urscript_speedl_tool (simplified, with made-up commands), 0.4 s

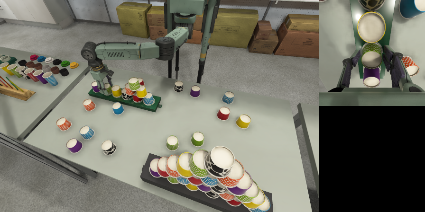R -358 636 660, 1 100 0, -34 0 -94, 62. Base. Camera 1517, -5 78 62, 100 7 0

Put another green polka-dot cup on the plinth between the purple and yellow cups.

speedl(in_tool([-0.025, -0.001, -0.075, 0.00, 0.00, 0.00]), a=5)
rq_move(123)
set_base([0.000, 0.000, 0.000])
